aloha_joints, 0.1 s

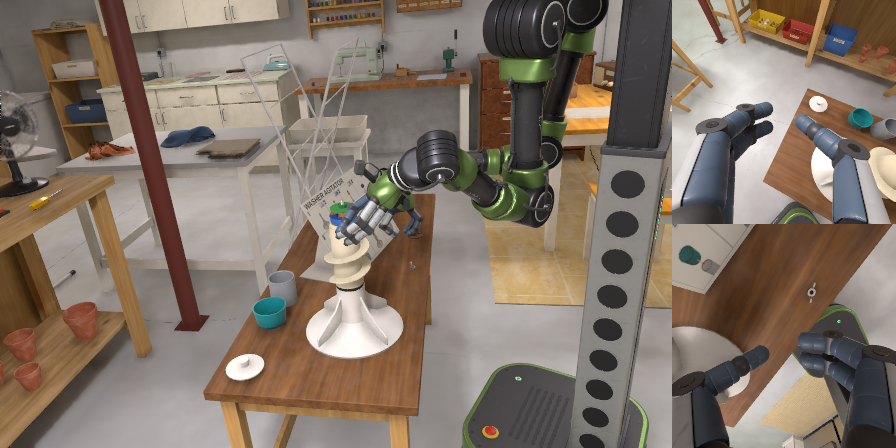R joints -28 4 90 24 -60 143, 478 38 152, 0 2 -100, -50 -86 -1, 28, tips 0 -23 130, 12 22 130, -12 22 131. L joints 75 -10 139 57 -99 66, 316 551 422, 52 57 -64, 71 -70 -4, 24, tips 0 21 146, 12 -20 146, -12 -19 146. Torso joints 678. Base. Camera -232 1298 852, 55 -73 -41, -82 -57 -10
[1.307, -0.182, 2.424, 1.002, -1.727, 1.151, 0.19, 0.000, 0.021, 0.146, 0.012, -0.020, 0.146, -0.012, -0.019, 0.146, -0.492, 0.076, 1.563, 0.413, -1.047, 2.495, 0.22, 0.000, -0.023, 0.130, 0.012, 0.022, 0.130, -0.012, 0.022, 0.131, 0.678, 0.000, 0.000, 0.000]

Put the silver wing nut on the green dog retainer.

[1.307, -0.182, 2.424, 1.001, -1.726, 1.151, 0.19, 0.000, 0.021, 0.146, 0.012, -0.021, 0.146, -0.012, -0.019, 0.146, -0.430, 0.040, 1.431, 0.403, -0.870, 2.493, 0.22, 0.000, -0.023, 0.130, 0.012, 0.022, 0.131, -0.012, 0.023, 0.131, 0.678, 0.000, 0.000, 0.000]
